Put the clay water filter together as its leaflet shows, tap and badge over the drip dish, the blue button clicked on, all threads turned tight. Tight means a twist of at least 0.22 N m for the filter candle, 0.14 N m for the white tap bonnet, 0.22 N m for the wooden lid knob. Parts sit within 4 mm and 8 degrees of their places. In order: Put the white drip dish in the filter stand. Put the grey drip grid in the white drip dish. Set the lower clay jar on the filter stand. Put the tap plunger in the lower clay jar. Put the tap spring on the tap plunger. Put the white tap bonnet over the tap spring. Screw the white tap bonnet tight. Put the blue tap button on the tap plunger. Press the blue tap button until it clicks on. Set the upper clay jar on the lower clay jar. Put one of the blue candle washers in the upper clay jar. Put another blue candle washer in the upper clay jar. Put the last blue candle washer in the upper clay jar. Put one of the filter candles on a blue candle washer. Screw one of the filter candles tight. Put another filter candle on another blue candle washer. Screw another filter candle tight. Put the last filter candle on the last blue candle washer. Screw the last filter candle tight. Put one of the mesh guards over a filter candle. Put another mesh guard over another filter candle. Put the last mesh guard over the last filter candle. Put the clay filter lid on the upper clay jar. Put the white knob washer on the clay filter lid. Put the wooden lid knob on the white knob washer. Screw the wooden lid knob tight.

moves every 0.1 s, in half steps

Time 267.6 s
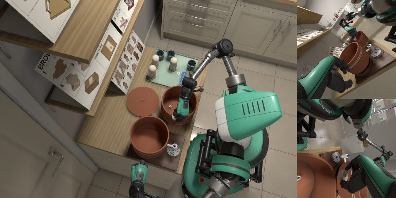C564 R537838388452587488525501403018t515524624i516568625m506545563r490543557l478541551e606803482 L488823313489595529475525407024t515473624i524434626m507434625r490459566l478461560e545836260

R497498401500464500500
R497498395497466500500e412486446
R497498393497466500500e415484438
R497502395499466501500e417492431
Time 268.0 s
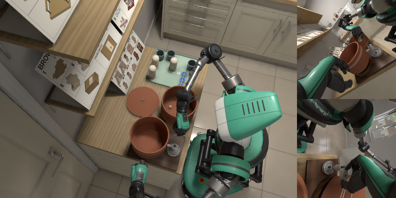C564 R537838366456587476548500412018t515524624i516568625m506545563r490543557l478541551e588800471 L488823313489595529475525407024t515473624i524434626m507434625r490459566l478461560e545836260

R497506409499464501500e424508435
R499512428500464500500e436518445
R499516456499472501500
R500520477499482501500
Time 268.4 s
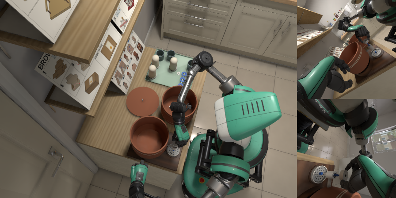C564 R537841352462587467566500425018t515524624i516568625m506545563r490543557l478541551e575802459 L488823313489595529475525407024t515473624i524434626m507434625r490459566l478461560e545836260

R501514493
R501508499500496500500t501509499i500493499
Rt501505499i500496499m500500501
R500500500500500500500t501506499m500499502r500500501l500500501
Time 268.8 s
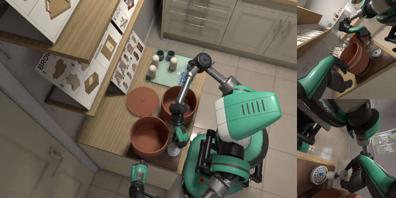C564 R537842352463587466568500427018t515524624i515569625m506545563r490543557l478541551e573804458 L488823313489595529475525407024t515473624i524434626m507434625r490459566l478461560e545836260

Rm500499503r500499502l500500502
Ri501494499
hold
hold
hold
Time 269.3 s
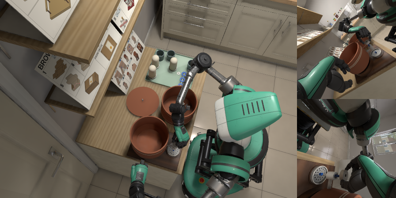C564 R537842352463587466568500426018t515524624i515570625m506544566r490542559l478541553e573804458 L488823313489595529475525407024t515473624i524434626m507434625r490459566l478461560e545836260

R497510503
R496518507
R497516506
hold
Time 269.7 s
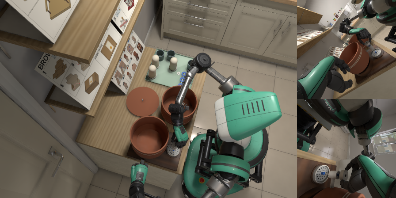C564 R536845353463587466568500426018t515524624i515570625m506544566r490542559l478541553e573806459 L488823313489595529475525407024t515473624i524434626m507434625r490459566l478461560e545836260

R500500500
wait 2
R500502500
R500506500
R500508500
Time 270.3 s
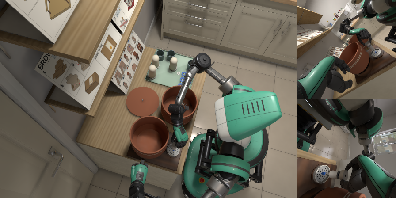C564 R536846353463587466568500426018t515524624i515570625m506544566r490542559l478541553e573806459 L488823313489595529475525407024t515473624i524434626m507434625r490459566l478461560e545836260

R500508500
R500506500
R501506501
R501506501
